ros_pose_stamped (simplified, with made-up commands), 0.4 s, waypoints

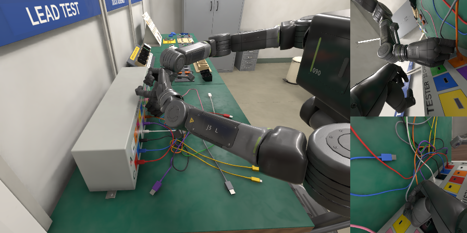R 648 -121 29, 55 -38 -75, -6 87 -48, 0, tips 19 39 106, 20 48 107, 7 45 63, -10 43 56, -22 42 51. L 668 -41 189, 89 -45 1, 44 87 -22, 10, tips 17 -29 106, 18 -65 108, 6 -43 74, -10 -40 66, -21 -39 60. Base. Camera 569 512 431, -2 -83 -56, -100 4 -2
right_pose: {position: {x: 0.6477, y: -0.1211, z: 0.0290}, orientation: {x: -0.098, y: 0.929, z: -0.231, w: 0.272}}
right_gripper: {position: 0.0000}
right_thumb: {thumb_x: 0.0192, thumb_y: 0.0392, thumb_z: 0.1061}
right_index: {index_x: 0.0196, index_y: 0.0484, index_z: 0.1071}
right_middle: {middle_x: 0.0069, middle_y: 0.0454, middle_z: 0.0630}
right_ring: {ring_x: -0.0101, ring_y: 0.0432, ring_z: 0.0561}
right_little: {little_x: -0.0220, little_y: 0.0416, little_z: 0.0510}
left_pose: {position: {x: 0.6675, y: -0.0405, z: 0.1887}, orientation: {x: 0.085, y: 0.697, z: -0.242, w: 0.670}}
left_gripper: {position: 0.0096}
left_thumb: {thumb_x: 0.0173, thumb_y: -0.0294, thumb_z: 0.1063}
left_index: {index_x: 0.0178, index_y: -0.0646, index_z: 0.1079}
left_middle: {middle_x: 0.0063, middle_y: -0.0435, middle_z: 0.0743}
left_ring: {ring_x: -0.0097, ring_y: -0.0401, ring_z: 0.0664}
left_little: {little_x: -0.0212, little_y: -0.0389, little_z: 0.0598}
base: {forward: 0.0000, left: 0.0000, turn_left: 0.000}

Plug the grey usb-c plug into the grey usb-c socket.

right_pose: {position: {x: 0.6519, y: -0.1181, z: 0.0314}, orientation: {x: -0.099, y: 0.918, z: -0.268, w: 0.275}}
right_thumb: {thumb_x: 0.0201, thumb_y: 0.0560, thumb_z: 0.0952}
right_index: {index_x: 0.0236, index_y: 0.0335, index_z: 0.0950}
right_ring: {ring_x: -0.0102, ring_y: 0.0433, ring_z: 0.0558}
right_little: {little_x: -0.0213, little_y: 0.0417, little_z: 0.0517}
left_pose: {position: {x: 0.6677, y: -0.0404, z: 0.1885}, orientation: {x: 0.085, y: 0.697, z: -0.242, w: 0.670}}
left_gripper: {position: 0.0097}
left_thumb: {thumb_x: 0.0173, thumb_y: -0.0293, thumb_z: 0.1063}
left_index: {index_x: 0.0175, index_y: -0.0640, index_z: 0.1081}
left_middle: {middle_x: 0.0064, middle_y: -0.0435, middle_z: 0.0746}
left_ring: {ring_x: -0.0097, ring_y: -0.0405, ring_z: 0.0662}
left_little: {little_x: -0.0210, little_y: -0.0389, little_z: 0.0599}
base: {forward: 0.0001, left: 0.0001, turn_left: 0.001}
